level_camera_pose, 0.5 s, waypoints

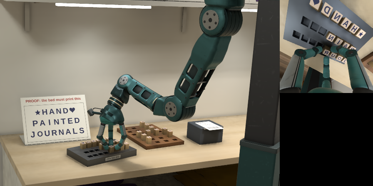R -81 596 1710, 2 100 2, 79 -3 62, 29, tips 0 -22 153, 20 11 153, -20 11 153. Base. Camera 649, 1 22 98, 100 -5 0
R480649678502600502579497562029t500500500i500500500m500500500 B500500500

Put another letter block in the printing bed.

R487643690501600502595498532028
